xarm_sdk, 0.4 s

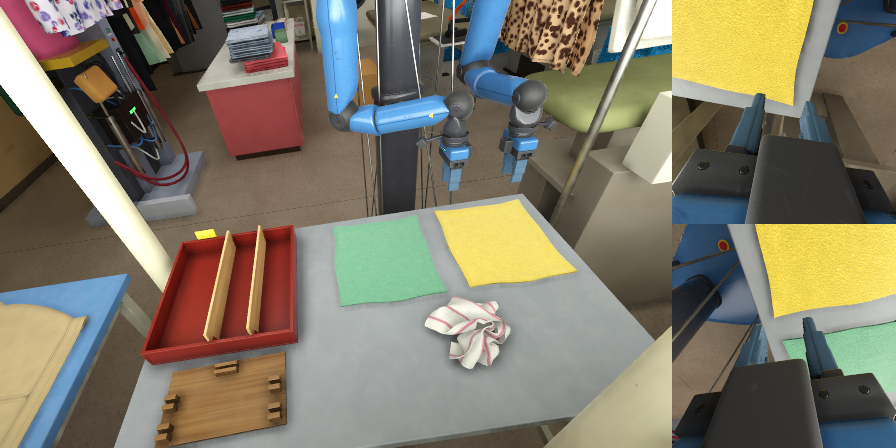R 268 9 125, 7 -1 -100, 98 -17 7, 42. L 300 187 125, 7 -1 -100, -98 17 -7, 42. Base. Camera 978 -447 708, -74 11 -66, 24 96 -12
right.set_servo_cartesian([268.2, 9.3, 125.0, 175.9, 0.0, 80.2])
right.set_gripper_position(377)
left.set_servo_cartesian([300.2, 186.5, 125.3, -176.0, 0.0, -99.7])
left.set_gripper_position(375)
base.move(0.0, 0.0, 0.0)

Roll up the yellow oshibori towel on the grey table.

right.set_servo_cartesian([267.8, 10.3, 120.0, 175.9, 0.0, 80.2])
left.set_servo_cartesian([299.9, 187.4, 119.9, -176.0, -0.1, -99.7])
base.move(-0.1, 0.4, 0.0)
